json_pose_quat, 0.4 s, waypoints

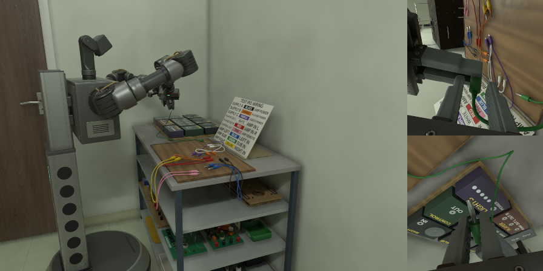R 499 58 223, 29 41 -87, -82 57 0, 13. L 509 88 232, -3 -90 -44, 29 41 -87, 28. Base. Camera -215 -1501 501, 50 83 -26, 86 -52 0
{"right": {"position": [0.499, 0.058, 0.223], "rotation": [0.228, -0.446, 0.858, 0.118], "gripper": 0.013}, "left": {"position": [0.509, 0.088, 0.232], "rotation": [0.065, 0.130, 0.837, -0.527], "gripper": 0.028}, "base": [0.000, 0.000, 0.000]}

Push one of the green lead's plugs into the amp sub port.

{"right": {"position": [0.500, 0.058, 0.223], "gripper": 0.000}, "left": {"position": [0.512, 0.081, 0.230]}}
